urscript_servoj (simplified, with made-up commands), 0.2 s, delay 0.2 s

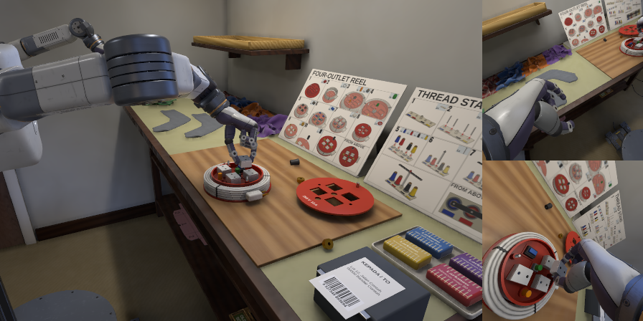R joints 109 49 -115 106 58 -83 67, 582 -310 899, -10 -37 -92, 97 -23 -2, 13, tips 15 27 124, 15 65 125, 7 45 63, -10 43 56, -22 42 51. L joints 69 96 -49 116 114 -68 16, 422 360 1029, -10 -36 -93, -97 23 2, 27, tips 15 -14 124, 21 -77 125, 6 -34 76, -9 -32 67, -20 -34 61. Torso joints 588. Base. Camera 162 -966 1225, 49 78 -39, 85 -53 0
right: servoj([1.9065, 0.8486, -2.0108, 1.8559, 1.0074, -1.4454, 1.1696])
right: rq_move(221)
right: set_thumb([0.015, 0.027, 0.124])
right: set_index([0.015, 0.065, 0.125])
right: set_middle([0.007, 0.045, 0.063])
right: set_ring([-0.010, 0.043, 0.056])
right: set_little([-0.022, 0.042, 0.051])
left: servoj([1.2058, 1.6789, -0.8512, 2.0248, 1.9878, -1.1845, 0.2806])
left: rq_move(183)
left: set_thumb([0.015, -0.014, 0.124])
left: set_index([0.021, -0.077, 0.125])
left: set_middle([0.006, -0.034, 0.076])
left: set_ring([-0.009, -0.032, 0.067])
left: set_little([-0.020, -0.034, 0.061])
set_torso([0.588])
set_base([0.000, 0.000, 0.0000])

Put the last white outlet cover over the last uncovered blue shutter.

right: servoj([1.8461, 0.7149, -2.0028, 1.8125, 0.9479, -1.3873, 1.1555])
right: rq_move(255)
right: set_thumb([0.017, 0.047, 0.118])
right: set_index([0.018, 0.046, 0.119])
right: set_middle([0.007, 0.044, 0.063])
right: set_ring([-0.011, 0.043, 0.056])
right: set_little([-0.021, 0.041, 0.051])
left: servoj([1.2067, 1.6785, -0.8498, 2.0266, 1.9873, -1.1849, 0.2837])
left: rq_move(184)
left: set_middle([0.006, -0.034, 0.077])
left: set_little([-0.019, -0.034, 0.062])
